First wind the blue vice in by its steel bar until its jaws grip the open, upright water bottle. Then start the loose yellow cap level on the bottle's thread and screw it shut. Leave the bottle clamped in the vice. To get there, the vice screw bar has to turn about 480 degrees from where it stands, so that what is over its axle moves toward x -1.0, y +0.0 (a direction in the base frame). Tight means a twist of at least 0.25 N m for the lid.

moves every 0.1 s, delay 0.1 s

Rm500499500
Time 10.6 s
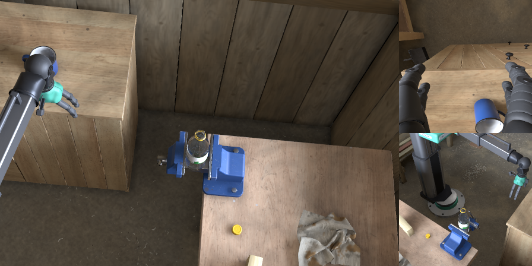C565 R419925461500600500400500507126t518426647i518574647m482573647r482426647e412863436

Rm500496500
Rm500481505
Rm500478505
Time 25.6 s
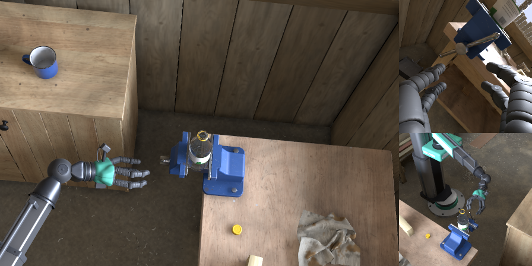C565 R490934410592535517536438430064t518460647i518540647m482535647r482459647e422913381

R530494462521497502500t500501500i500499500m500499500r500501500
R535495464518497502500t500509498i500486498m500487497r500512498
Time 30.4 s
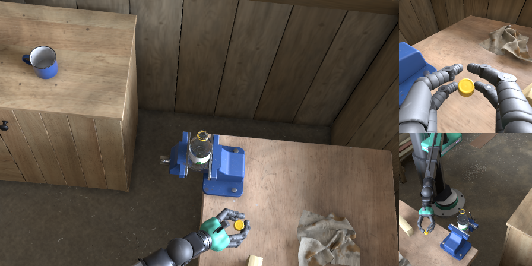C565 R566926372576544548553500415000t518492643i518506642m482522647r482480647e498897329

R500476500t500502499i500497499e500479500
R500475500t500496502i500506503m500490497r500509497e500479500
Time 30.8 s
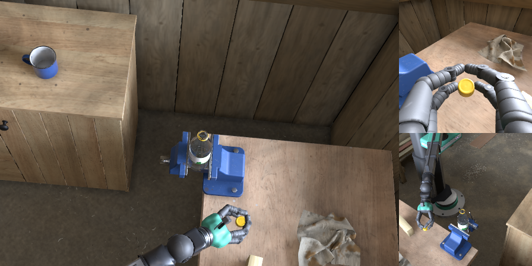C565 R566915372576544548553500415001t518491644i518508643m482522647r482480647e498887329

R500476500t500501500i500499500m500487496r500512496e500479500
R500476500t500506497i500491496m500481493r500518493e500479500
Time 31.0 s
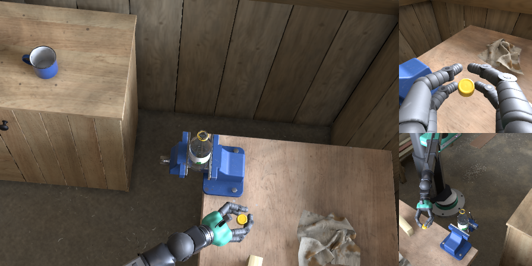C565 R566912372576544548553500415008t518488645i518512644m482522647r482479647e498885329

R500476500t500507497i500490496m500480493r500519493e500479500
R500476500e500479500
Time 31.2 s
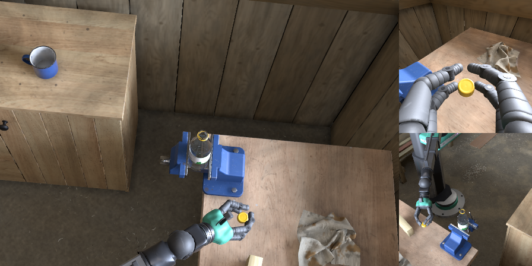C565 R566906372576544548553500415000t518492643i518507642m482522647r482480646e498877329

R500476500i500497499e500479500
R500475500t500496502i500505502m500489497r500511497e500479500
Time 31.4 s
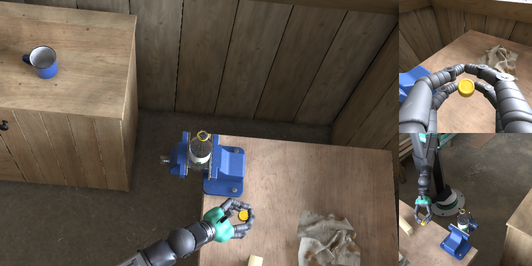C565 R566901372576544548553500415000t518492643i518505642m482522647r482480646e498872329

R500476500t500494502i500508503m500493498r500507498e500479500
R500476500t500495502e500479500
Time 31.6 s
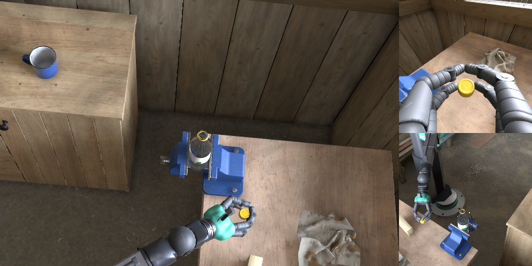C565 R566897372576544548553500415000t518492643i518506642m482522647r482480647e498870329

R500476500t500501500i500500501m500488496r500512496e500479500
R500475500t500506498i500491497m500481494r500518494e500479500
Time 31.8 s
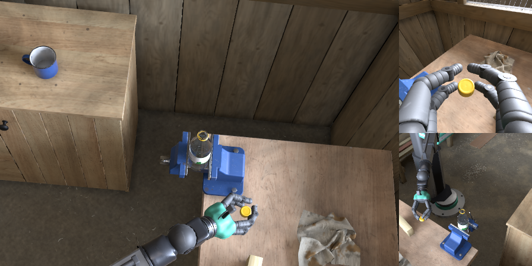C565 R566891372576544548553500415009t518487645i518512644m482522647r482479647e498862329

R500475500t500507497i500490496m500480493r500519493e500479500
R500476500e500479500
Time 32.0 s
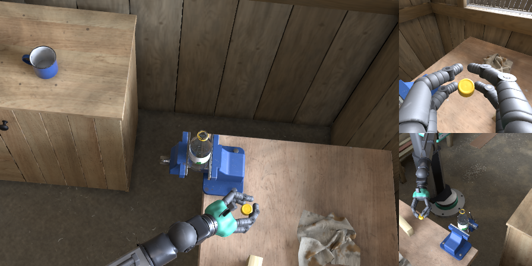C565 R566887372576544548553500415003t518490644i518509644m482522647r482480647e498860329

R500477500t500502499i500497498e500479500
R500480500t500495502i500507503m500492498r500509498e501479501
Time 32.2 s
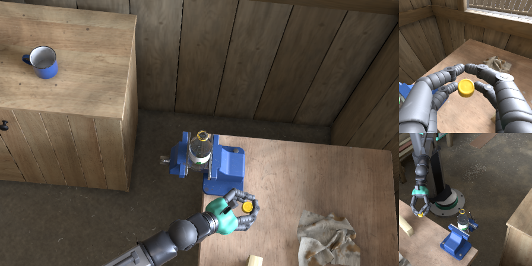C565 R566882372576544548553500415000t518493643i518506642m482521647r482480647e498855329

R500484500t500494502i500509503m500493498r500507498e502480501
R500488500t500495502m500493498e501487501
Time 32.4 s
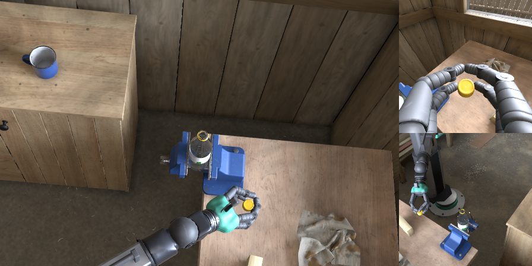C565 R566877372575546547553500415002t518490644i518508643m482522647r482479647e498848330

R500494500t500502500i500497499m500486496r500514496e501493500
Rt500507497i500489496m500480493r500520493
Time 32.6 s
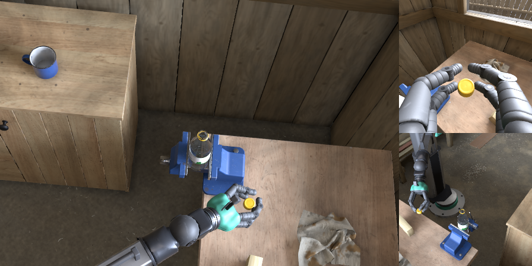C565 R566875372575546547553500415009t518487645i518513645m482522647r482479647e498846330

Rt500507497
Ri500494497m500481493r500519493
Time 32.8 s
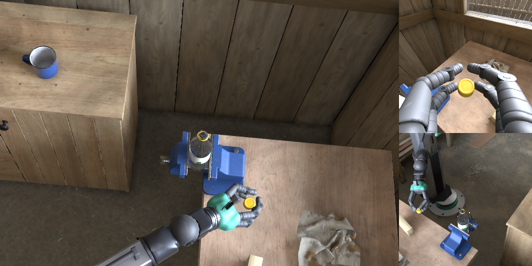C565 R566874372575546547553500415002t518491644i518508643m482522647r482480647e498846330

Rt500501500i500499499m500483494r500517494
Rt500494502i500509503m500493498r500507498
R500499502500498500500
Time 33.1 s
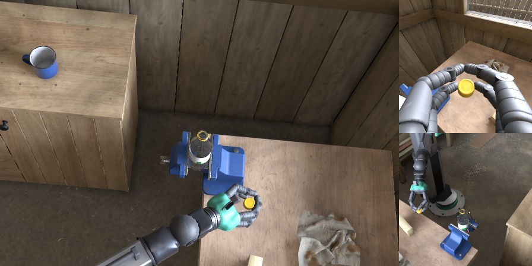C565 R566874372575546547553500415000t518492643i518506642m482521647r482480647e498846330

R497496505501494499500t500498501i500503501m500488497r500511497
R494494508502489497500t500505498i500492497m500482494r500518494
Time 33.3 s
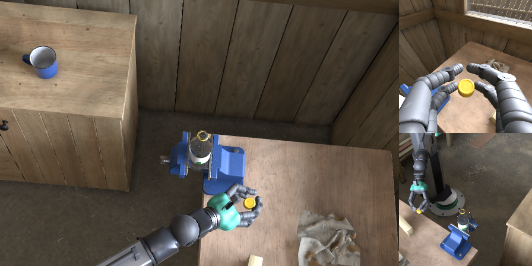C565 R565874373574545549556500417009t518487645i518512645m482522647r482480647e499846329

R491491512503483496500t500507497i500490496m500480493r500519493
R490489516504479496500t500505498m500481493
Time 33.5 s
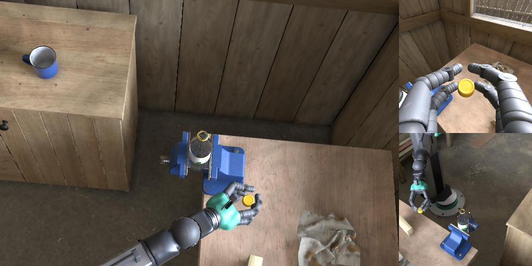C565 R563872375570543557563500423001t518491644i518508643m482521647r482480647e500846326

R488489519504476496500r500519493
R486488522505474496500t500497501i500504501m500489496r500512496
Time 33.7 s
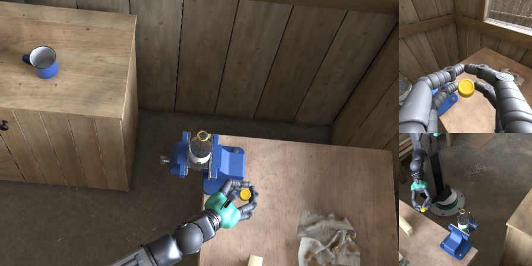C565 R562871378563540566572500431000t518492643i518506642m482521647r482480647e501846325

R486488524505472497500t500494502i500508503m500494498r500507498
R486489524505471498500t500495502m500493498
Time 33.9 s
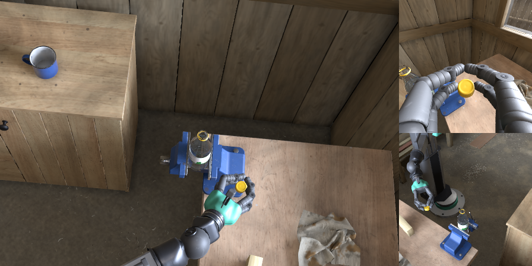C565 R557867385546535582587500451000t518491644i518507643m482522647r482480647e508846322

R485490525505471498500t500501500i500499500m500486496r500514496
R484491526504472499500t500507497i500490496m500480493r500519493
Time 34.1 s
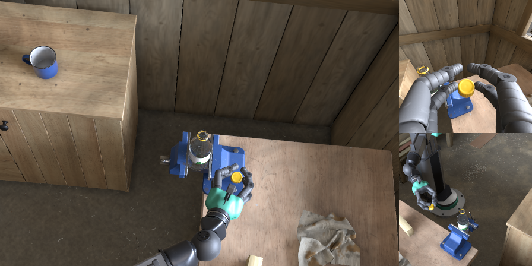C565 R554866389533532589594500465008t518488645i518512644m482522647r482480647e512846322

R484492527504472500500
R485494527503471500500i500494498
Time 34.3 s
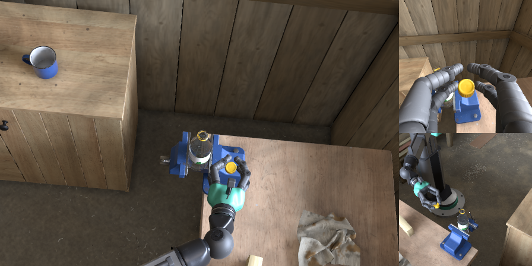C565 R550864395514528595599500486001t518491644i518508643m482522647r482480647e520846325

R485495528502471500500t500501500i500498499m500482494r500518493
R485496529501471501500t500494503i500508503m500493498r500507498
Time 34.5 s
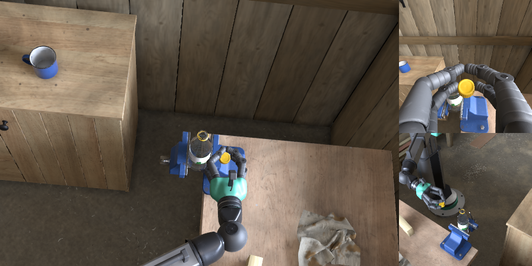C565 R545862402488526596599500513000t518492643i518505642m482521647r482480647e533846333

R484498529501471501500i500509503
R484499529501472500500t500498501i500504501m500489497r500511497
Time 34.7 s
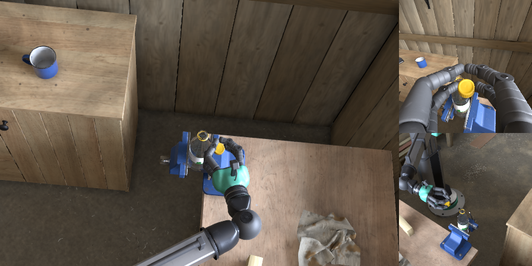C565 R541861408467525591594500534003t518489645i518509644m482522647r482480647e541846343

R485500528500472500500t500505498i500494497m500483494r500517494
R485500527499473500500t500507497i500490496m500481494r500519493
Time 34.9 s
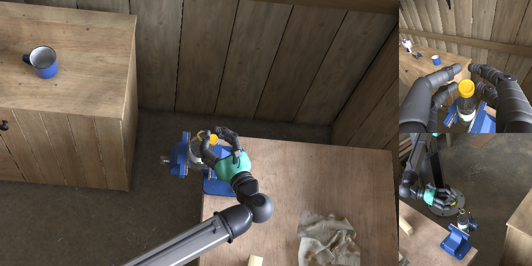C565 R538861413453524585587500549009t518487645i518512645m482522647r482480647e545846348

R487501524499477500500
R489501519499482499500m500481494
